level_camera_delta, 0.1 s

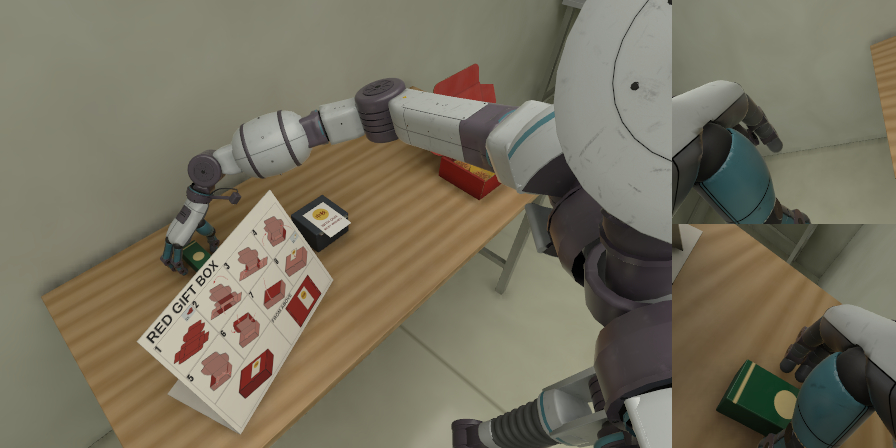R -399 876 728, 1 100 0, -71 1 -71, 76, tips 21 9 153, 30 106 155, 6 106 154. L -256 553 -40, -16 99 6, 92 17 -35, 50, tips 21 -10 153, 21 -106 155, 9 -54 92. Base. Camera 1697, -3 72 69, 100 4 0

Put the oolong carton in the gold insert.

R500504500500500500496t500500499i500499500m500499500 L500500500500500500501t500500500i500500500m500500499 B500500500
